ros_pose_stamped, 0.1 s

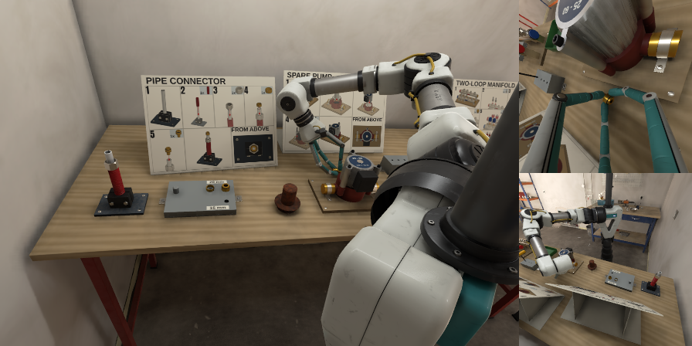R 351 -497 26, -58 -33 -74, 60 44 -67, 15, tips 0 -9 198, 14 6 199, -17 7 199. Camera 52 263 547, 52 -61 -60, -72 -69 9
pose: {position: {x: 0.3505, y: -0.4969, z: 0.0262}, orientation: {x: -0.432, y: -0.827, z: 0.302, w: 0.194}}
gripper: {position: 0.0154}
thumb: {thumb_x: 0.0000, thumb_y: -0.0093, thumb_z: 0.1977}
index: {index_x: 0.0135, index_y: 0.0057, index_z: 0.1988}
middle: {middle_x: -0.0167, middle_y: 0.0074, middle_z: 0.1990}

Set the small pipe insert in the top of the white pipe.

pose: {position: {x: 0.3543, y: -0.4895, z: 0.0648}, orientation: {x: -0.425, y: -0.836, z: 0.284, w: 0.202}}
gripper: {position: 0.0004}
thumb: {thumb_x: 0.0000, thumb_y: -0.0088, thumb_z: 0.1973}
index: {index_x: 0.0063, index_y: 0.0042, index_z: 0.1970}
middle: {middle_x: -0.0098, middle_y: 0.0060, middle_z: 0.1973}
